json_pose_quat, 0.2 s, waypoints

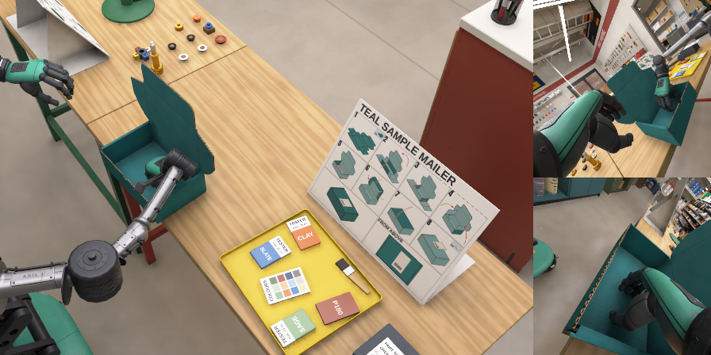R 595 -89 837, -1 1 -100, -2 100 1, 44, tips 18 20 124, 21 78 125, 3 79 125, -12 78 121, -27 80 109. L 489 175 1036, 45 -36 -82, -64 52 -57, 37, tips 15 -21 124, 21 -73 125, 4 -73 125, -12 -73 121, -27 -75 109. Base. Camera 266 -973 2048, 38 49 -79, 79 -61 0
{"right": {"position": [0.595, -0.089, 0.837], "rotation": [0.006, 0.010, -1.000, -0.003], "gripper": 0.044, "thumb": [0.018, 0.020, 0.124], "index": [0.021, 0.078, 0.125], "middle": [0.003, 0.079, 0.125], "ring": [-0.012, 0.078, 0.121], "little": [-0.027, 0.080, 0.109]}, "left": {"position": [0.489, 0.175, 1.036], "rotation": [0.131, -0.409, 0.862, -0.268], "gripper": 0.037, "thumb": [0.015, -0.021, 0.124], "index": [0.021, -0.073, 0.125], "middle": [0.004, -0.073, 0.125], "ring": [-0.012, -0.073, 0.121], "little": [-0.027, -0.075, 0.109]}, "base": [0.000, 0.000, 0.000]}

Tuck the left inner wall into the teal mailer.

{"right": {"position": [0.596, -0.093, 0.829], "rotation": [0.009, 0.009, -1.000, 0.000], "gripper": 0.048, "thumb": [0.013, 0.014, 0.125], "index": [0.021, 0.077, 0.125], "middle": [0.003, 0.077, 0.126]}, "left": {"position": [0.491, 0.173, 1.035], "rotation": [0.130, -0.409, 0.863, -0.267]}, "base": [0.005, -0.006, 0.000]}
